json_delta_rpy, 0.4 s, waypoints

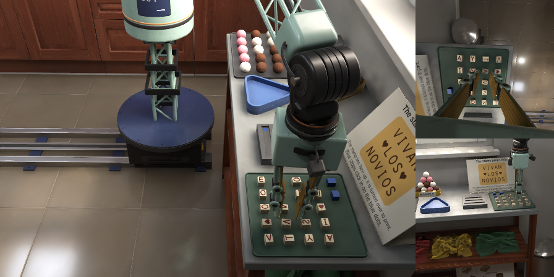R 1051 376 61, -1 0 -100, -10 -99 0, 32. Base. Camera 1583 189 751, -73 1 -68, 0 100 1

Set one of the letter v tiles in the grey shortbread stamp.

{"arm": {"position": {"x": 0.6, "y": -0.3, "z": -3.1}, "rotation": {"roll": 0.1, "pitch": -0.2, "yaw": 0.1}}, "base": {"forward": 0.0, "left": -0.3, "turn_left": 0.0}}
